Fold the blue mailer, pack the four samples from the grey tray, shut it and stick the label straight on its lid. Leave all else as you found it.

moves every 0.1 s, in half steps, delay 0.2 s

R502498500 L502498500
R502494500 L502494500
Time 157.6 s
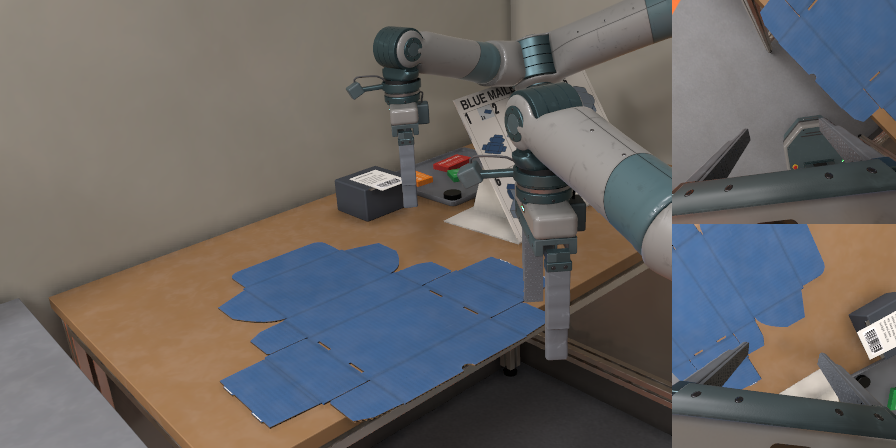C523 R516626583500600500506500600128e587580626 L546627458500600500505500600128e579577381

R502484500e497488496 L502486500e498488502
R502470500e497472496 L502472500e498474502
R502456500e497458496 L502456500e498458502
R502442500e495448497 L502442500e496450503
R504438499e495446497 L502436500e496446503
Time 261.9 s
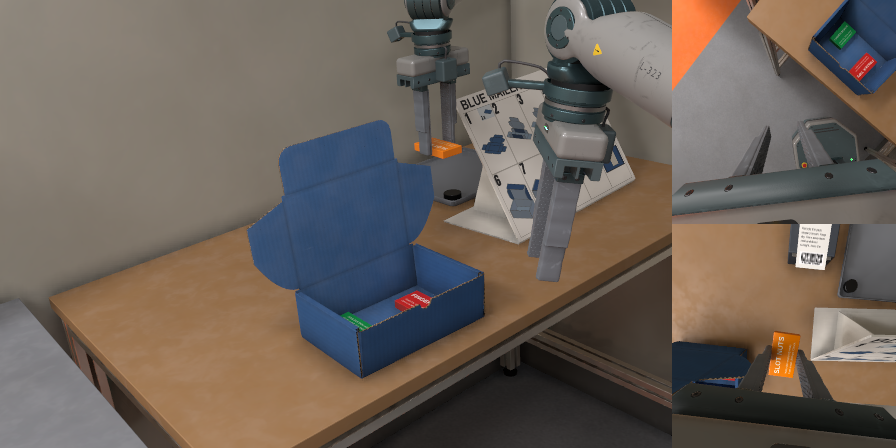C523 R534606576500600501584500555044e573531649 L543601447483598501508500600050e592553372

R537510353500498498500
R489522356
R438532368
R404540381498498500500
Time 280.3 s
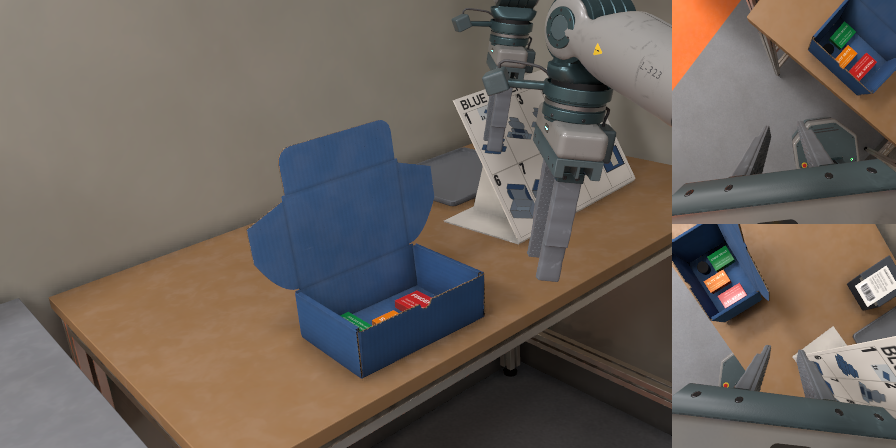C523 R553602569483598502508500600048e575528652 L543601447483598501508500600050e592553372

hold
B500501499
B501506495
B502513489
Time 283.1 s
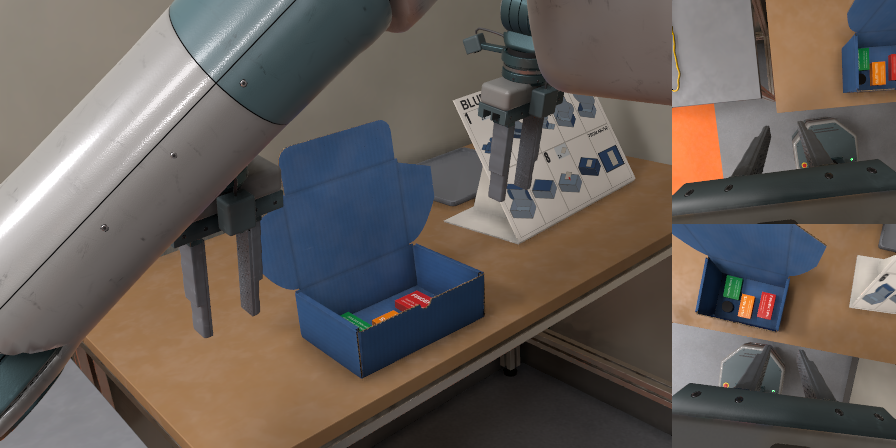C523 R546603510490598514579500561048e623528550 L450601434489598514579500561050e428553348

B505532472
B504525478
B503518485
B501511491
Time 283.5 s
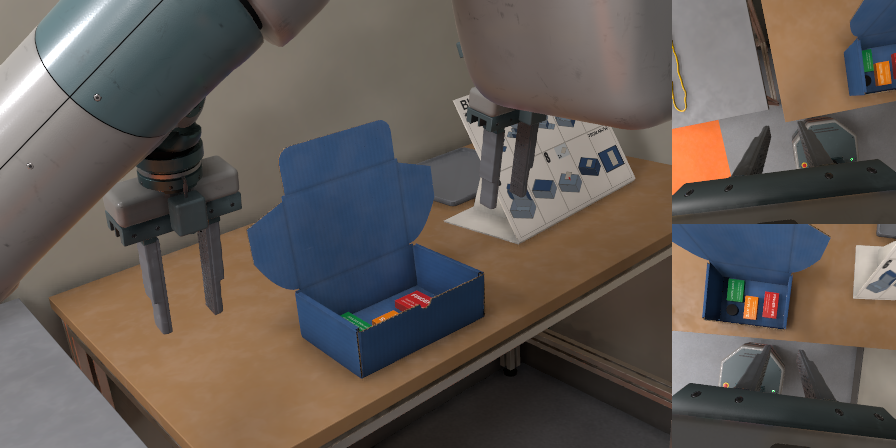C523 R544603505491598515584500555048e623528540 L441601437490598514583500555050e415553352

hold
hold
hold
hold
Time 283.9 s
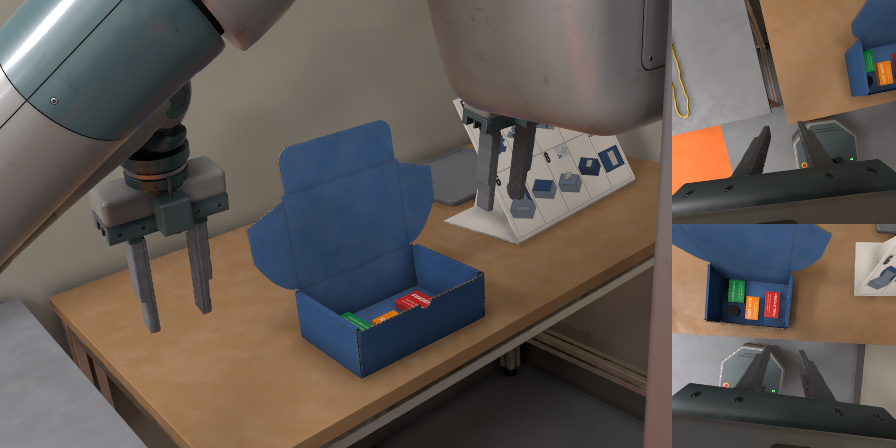C523 R543603504491598515585500553048e623528535 L439601438491599515585500553050e409553354

hold
hold
hold
hold
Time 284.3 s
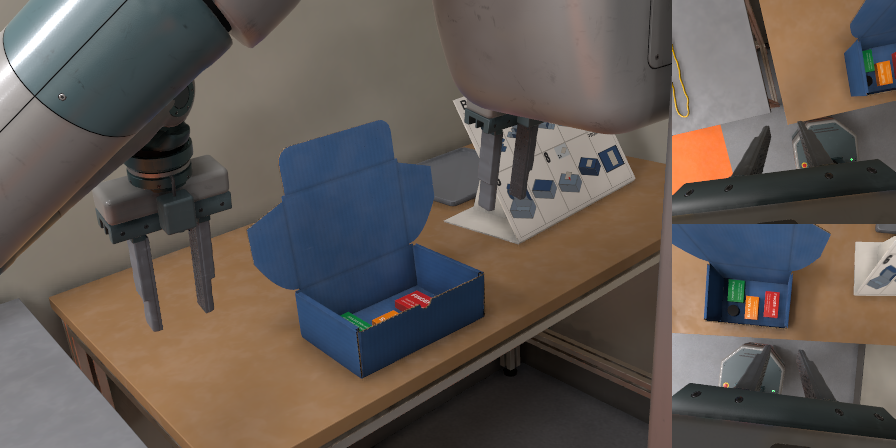C523 R543603504491598515585500553048e623528536 L439601438491598515585500553050e409553354

hold
R492494529498476498503 L505494532506522497503
R482488559495452495500 L508490566511544494497
R474484587495434493494 L510486594517562493500
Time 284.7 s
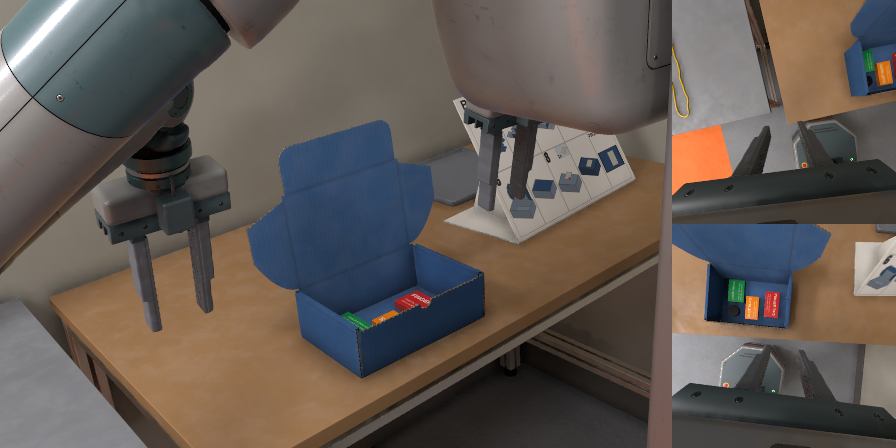C523 R543603505491599514583500555051e623527536 L439601439491598515586500551053e409553355

R473484591493428493493 L511486602519566491500
R473482589493428493500 L511484602519566491500
R475480589495428495500 L511484600519566491497
R474480587495428495500 L513484599519566491500
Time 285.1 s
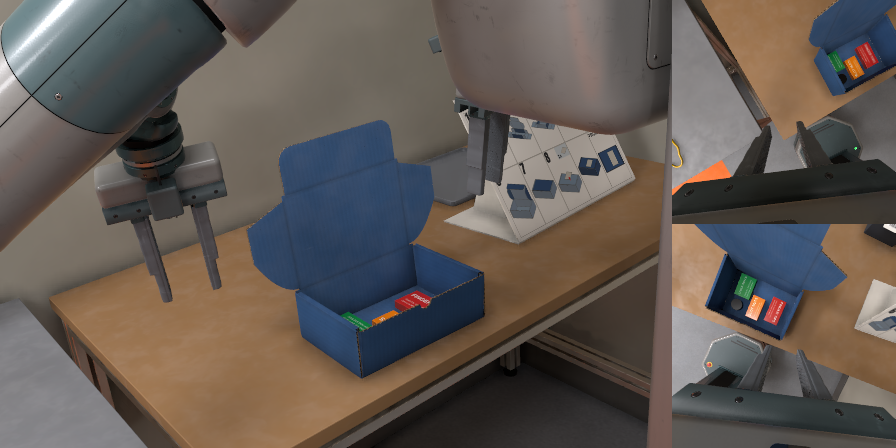C523 R539601518491599507559499581044e624519538 L441599454502597525598493520047e407552360

R474480587495426493497e468460517 L511484600519566493500
R472478587495426493507e458460518 L511484600519566491500
R473476589495428493500 L511486600519566491497
R474472587495428493500 L511486600521566491507
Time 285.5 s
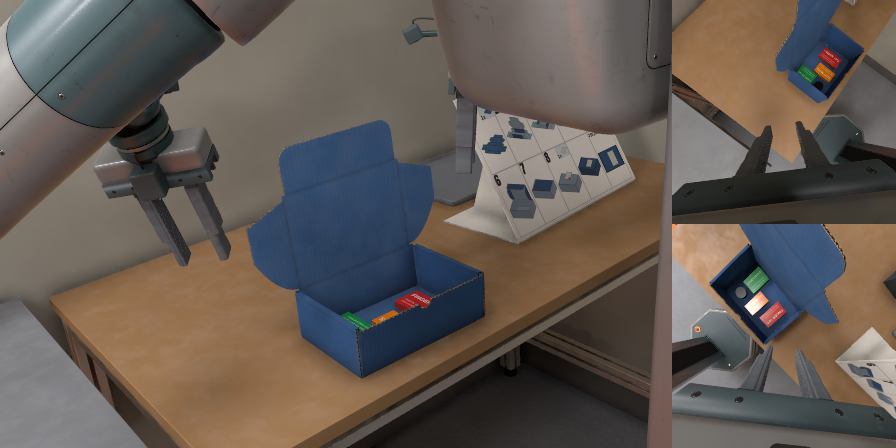C523 R534597533493600500519501598041e622512541 L443597471518594530597488480044e405551370

R474470585495428493500 L511484600521566493500
R472468583495428493500 L510484598521566493500
R465474578495430495503 L510490598519564493500
R454504559497440494500 L510510596515554494500
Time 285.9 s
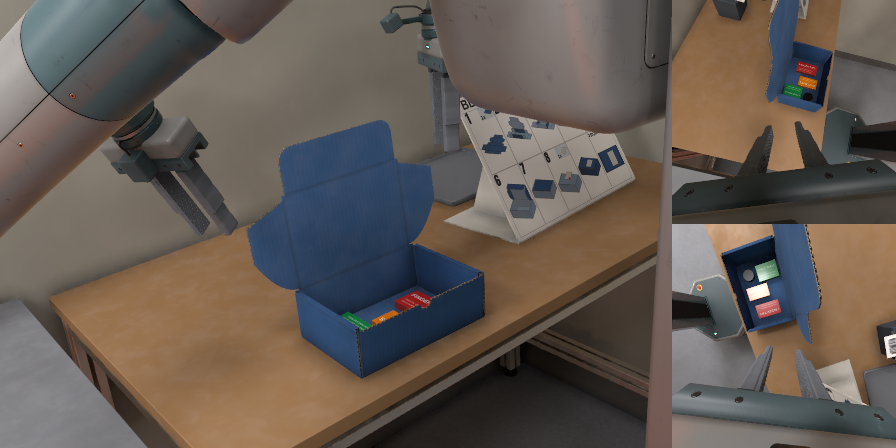C523 R529592551500600494471506596041e611505544 L444595491538588529578487438041e405550388

R449532538497454496495 L511530589512540496500
R462538516500472498500 L509530559
R481522505 L504516530504508501500
hold
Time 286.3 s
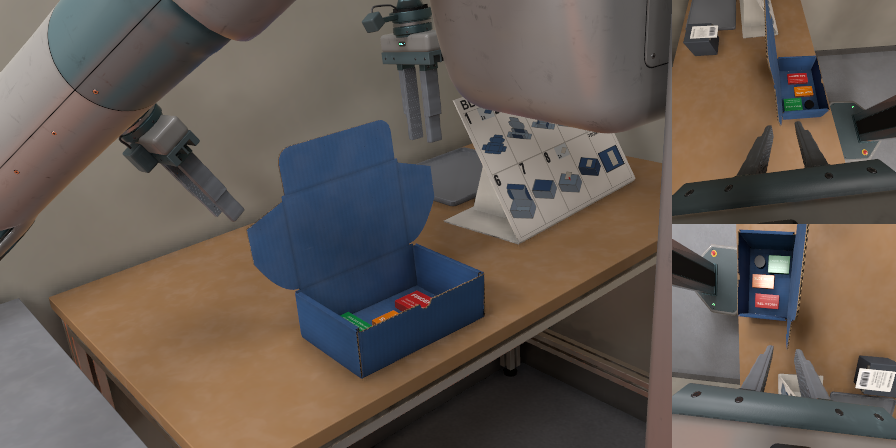C523 R521596559505599491444510582039e598507545 L446598507548584524557490419041e410551406

hold
hold
R502500498
hold
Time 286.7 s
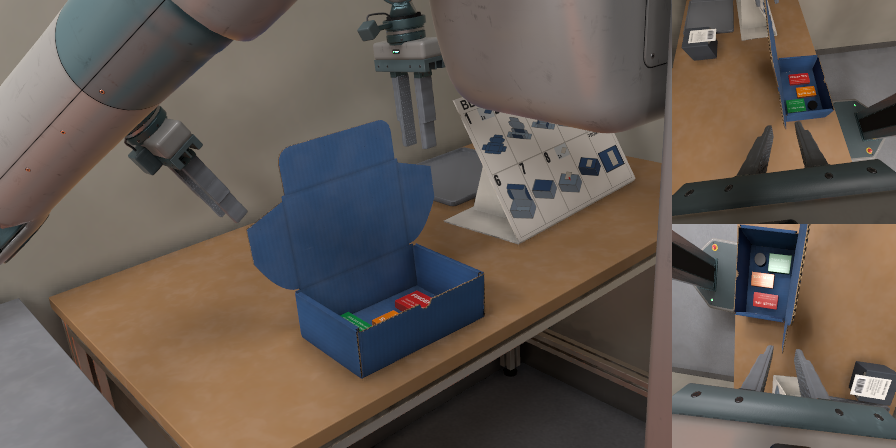C523 R520596559505600492443509582039e598507545 L446598507548584524557491418041e411551406

hold
hold
hold
hold
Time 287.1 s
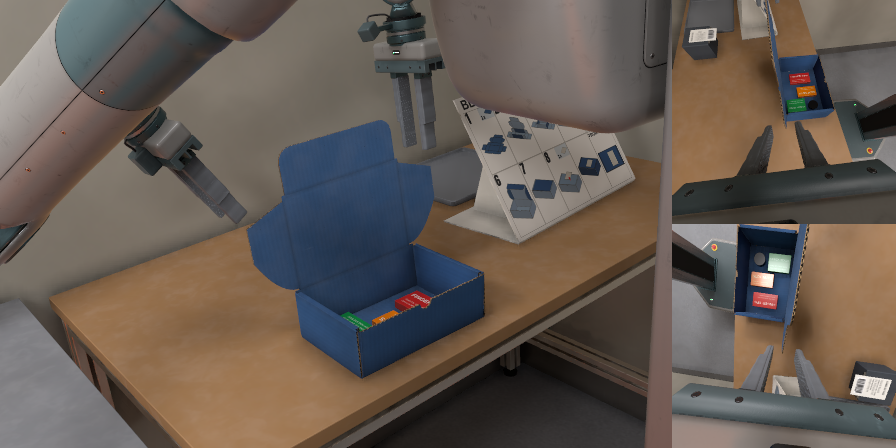C523 R520597560505600492443509582039e597507545 L446599508548585524557491418041e411551406

hold
R500498498
R498498498 L500498500
hold
hold
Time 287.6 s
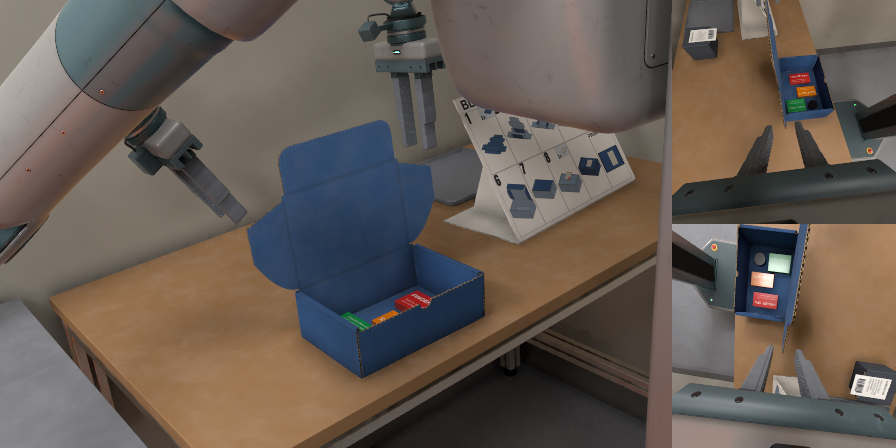C523 R520596559505600492443509582039e597507545 L446599508548585524557491419041e411551406

hold
R503526495500500500496e490512497 L517524504500500500495
R505556493500500500492e483526496 L530548512500500500491
R507582491500500498500 L543570518
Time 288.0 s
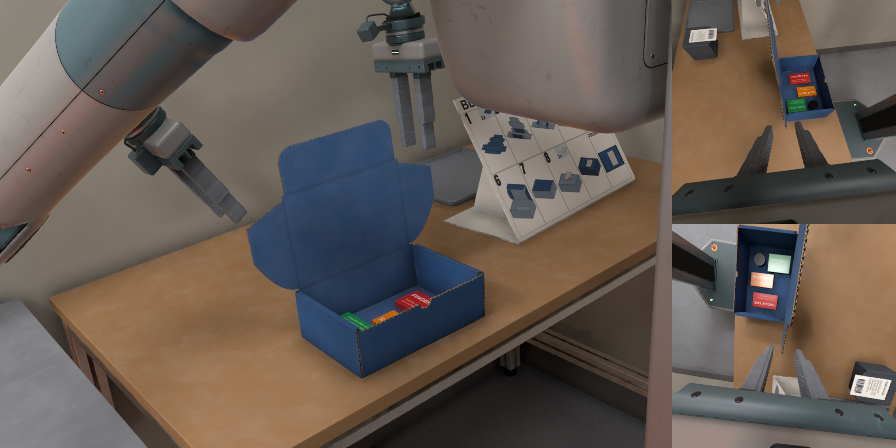C523 R520596559505600492443509582039e597507545 L446599508548585524557491419041e411551406

R507582495 L543570520500502500500
R505558495 L530548512
R503528495500500500468 L517524504500500500468
hold
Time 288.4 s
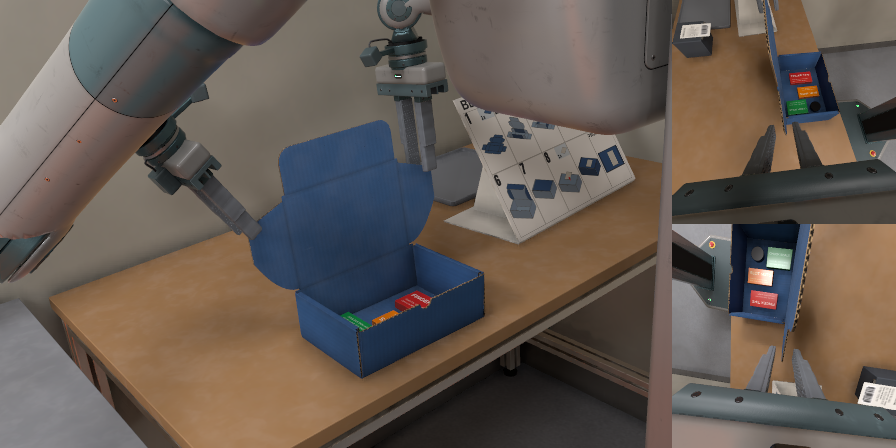C523 R521608559506600492443510582031e595513544 L452608511548584524557491418032e415556409

hold
L502498498
hold
hold
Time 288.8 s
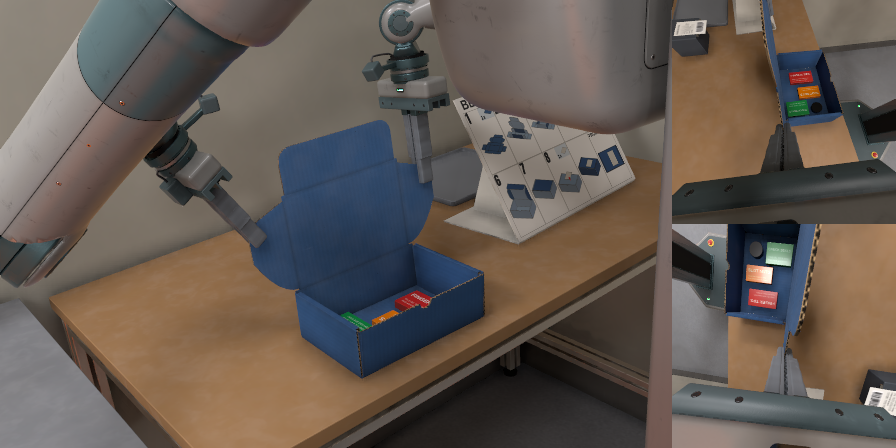C523 R521612558506599492443510582002e595515544 L454612511548584524557490418002e417557410

R502498498502504500500 L504498497500496500500
R506496489502524500500 L509498491500478502500
R511496478504546497500 L515496482499456504500
R514496470506562497500 L523496476499440506500
R513496466506568497500 L528496474499434506500
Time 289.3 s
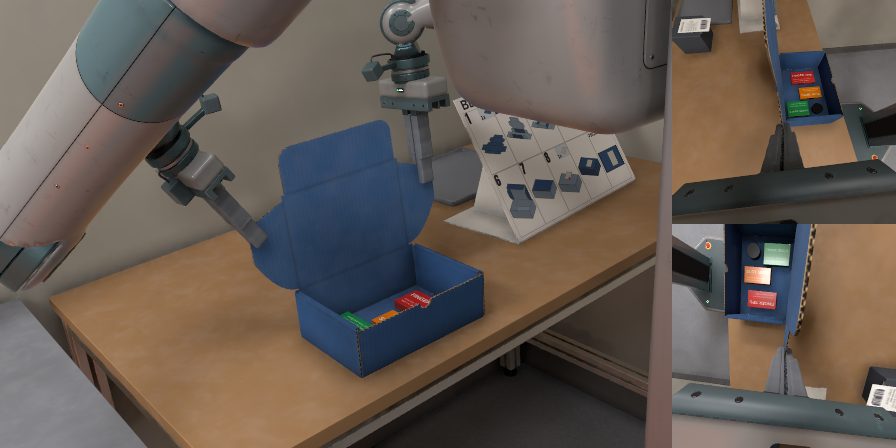C523 R521612558506600492449510585002e595515544 L454612511546585527562491422002e417558409

R511496464506568497500e514504498 L531498477499432506500
R509496464506568499500e512498500 L533498479501432506500
R505498463506570499500e512502498 L534500483503432506500
R502498461508570501500 L536500485503432506500
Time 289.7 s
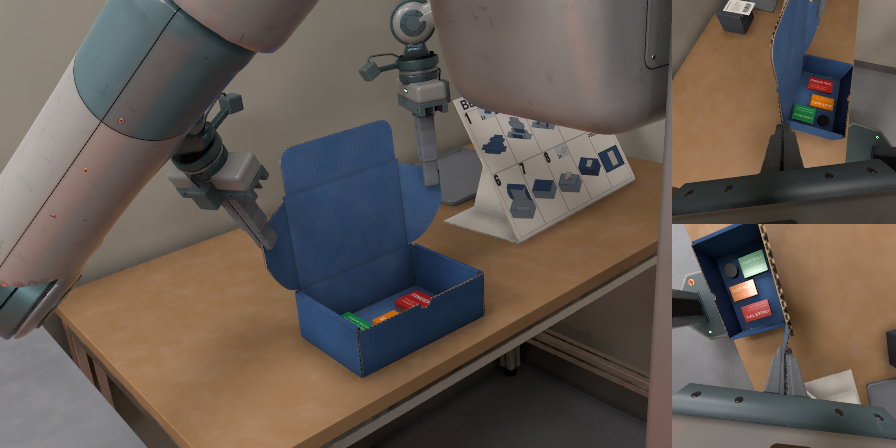C523 R523611552504600494486506599002e600516543 L458611507528586542588494453002e418563398

R500500460508570503500 L539500488505432505500
R498500460509568505500 L539502490507432507500
R496502460509568507500 L539502490509432507500
R492502461509568507500 L539504492511432504500
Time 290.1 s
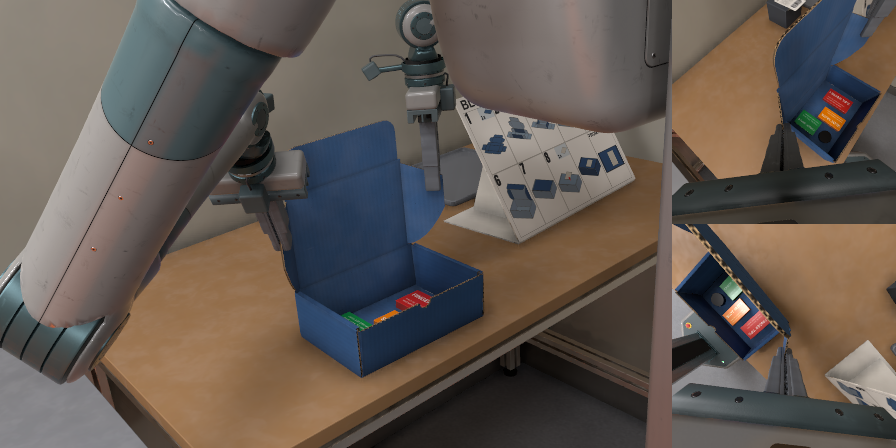C523 R524611546501600498528501596002e603516543 L464611504505586551600499492002e427573394

R490506461507568509500e505522493 L540506494513432504500
R489506463508568511500e505524493 L540508496515432504500
R489508463508568513500e505528491 L540508498517432504500
R489510463511566517500 L538510498519436505500
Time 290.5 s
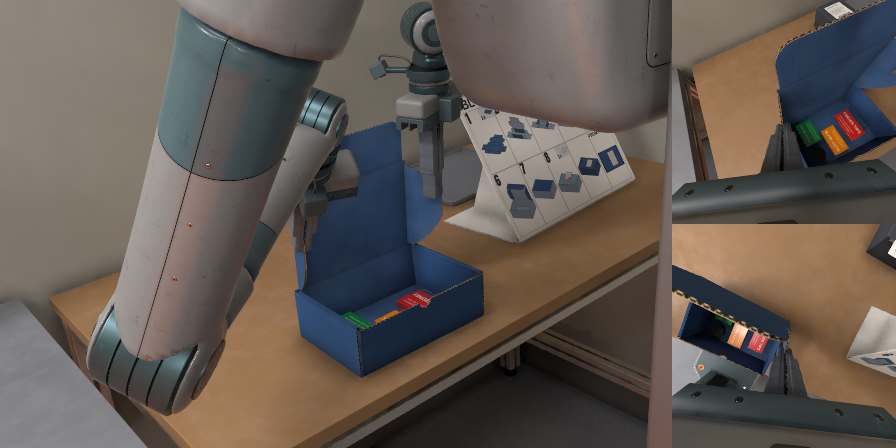C523 R522612540497600505564498577002e605520542 L470612503480582553594501533002e446584395

R499516464519546521500 L533516489528456510500
R511524464530524526500 L529524476535478519500
R521532463539506529500 L525532466542494526500
R523536462541502530500 L523536462543500528500e511514409
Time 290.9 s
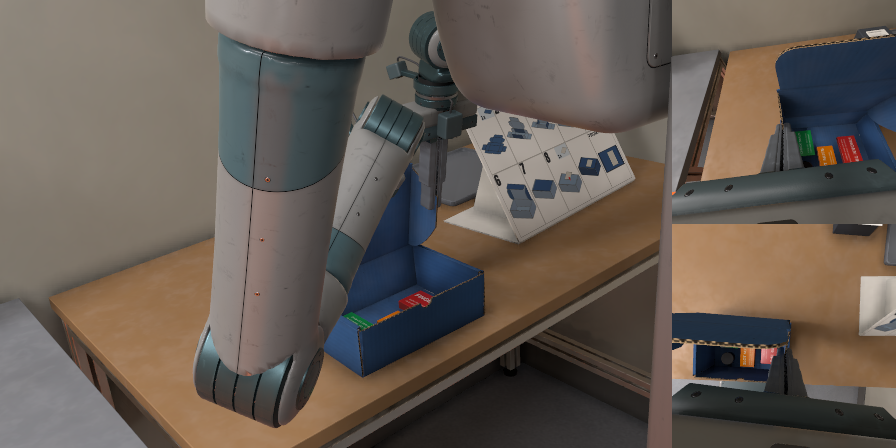C523 R521614534489598516586501551002e607525540 L477614503458574553577499563002e467592397

R521538467543500530500 L519538467543500530500e508510420
R518540473541500530500 L518540471543500530500e511506436
R515542478541500528500 L515542476541500528500e517504453
R512540482536500525500 L513540480538500527500e518504469
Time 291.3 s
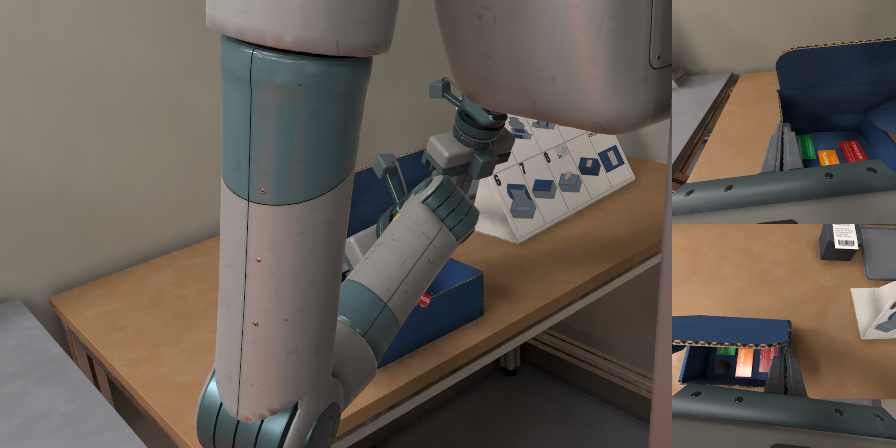C523 R525621528471586542586504551002e619539531 L481621497446546570578496563002e471595379

R508526485525500517500 L510528486527500518500
R505512491
R499502496502500502500
hold
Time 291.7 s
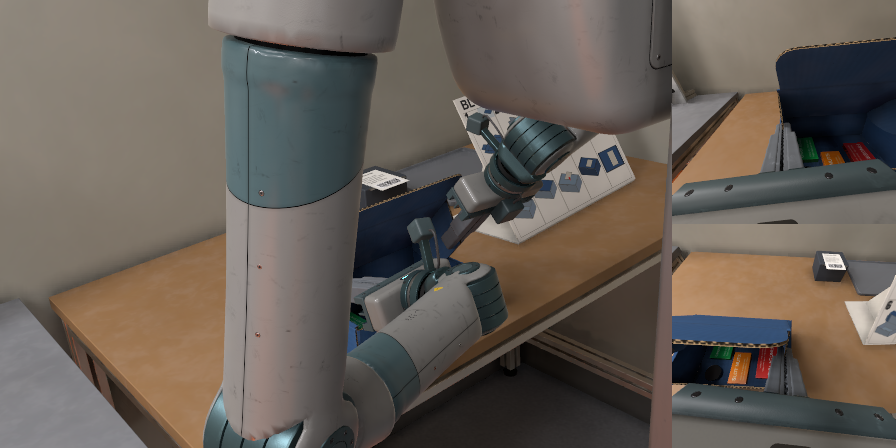C523 R527627526461573556585506552002e623548525 L483627495441527576578494562002e473596375

hold
R499498496500500500518
hold
hold
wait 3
